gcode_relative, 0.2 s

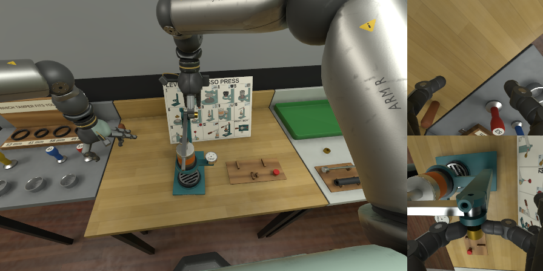R 572 -23 273, -18 2 -98, 98 -10 -18, 15, tips 0 -18 129, 23 79 145, 0 15 131, -23 78 145. L 547 304 147, 3 1 -100, -64 77 -1, 74, tips 0 47 145, 23 -102 129, 0 -45 146, -23 -101 131. Base. Camera 134 -8 642, 66 -9 -74, -13 -99 0

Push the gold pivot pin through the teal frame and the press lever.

T1 G91 G1 X0.1 Y-5.0 Z-0.4 A0.0 B0.0 C0.0 S17.7
T2 G91 G1 X0.0 Y0.0 Z0.0 A0.0 B0.0 C0.0 S74.8
